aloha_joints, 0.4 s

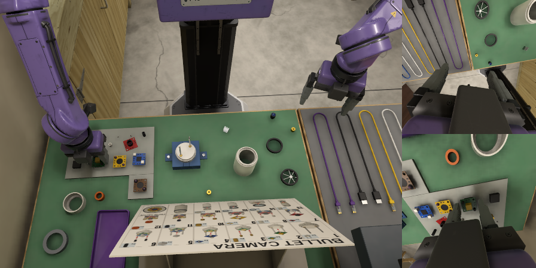R joints 133 28 2 99 -24 -43 20, 496 -363 35, 0 0 -100, 0 -100 0, 42. L joints 145 52 35 119 -42 -84 48, 440 252 174, 0 0 -100, -39 -92 0, 94. Torso joints 766. Base. Camera 833 -86 796, -46 3 -89, 6 100 0
[2.524, 0.913, 0.607, 2.069, -0.733, -1.459, 0.839, 1.00, 2.330, 0.487, 0.027, 1.723, -0.413, -0.746, 0.355, 0.45, 0.766, 0.000, 0.000, 0.000]

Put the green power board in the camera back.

[2.524, 0.913, 0.607, 2.069, -0.733, -1.460, 0.839, 1.00, 2.302, 0.485, 0.031, 1.712, -0.418, -0.728, 0.350, 0.45, 0.766, 0.000, 0.000, 0.000]
